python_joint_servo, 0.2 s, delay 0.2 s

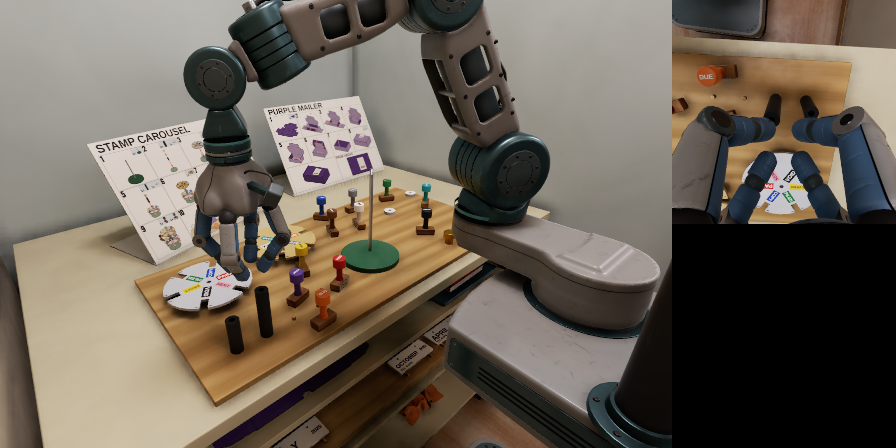R joints -1 -65 21 95 0 65 14, 390 364 157, 0 -1 -100, 62 78 -1, 29, tips 0 -24 156, 24 0 155, 0 24 155, -24 0 155. Torso joints 585. Base. Camera -85 543 452, 73 -53 -43, -60 -80 -2
arm.servo_j([-0.012, -1.132, 0.359, 1.659, 0.000, 1.133, 0.244])
arm.gripper.move(0.029)
arm.move_thumb(0.000, -0.024, 0.156)
arm.move_index(0.024, 0.000, 0.155)
arm.move_middle(0.000, 0.024, 0.155)
arm.move_ring(-0.024, 0.000, 0.155)
torso.move(0.585)
base.move(0.000, 0.000, 0.000)

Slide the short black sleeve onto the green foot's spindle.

arm.servo_j([-0.024, -1.174, 0.516, 1.594, 0.007, 1.029, 0.372])
arm.gripper.move(0.037)
arm.move_thumb(0.000, -0.028, 0.157)
arm.move_index(0.029, 0.000, 0.158)
arm.move_middle(0.000, 0.028, 0.158)
arm.move_ring(-0.029, 0.000, 0.158)
torso.move(0.586)
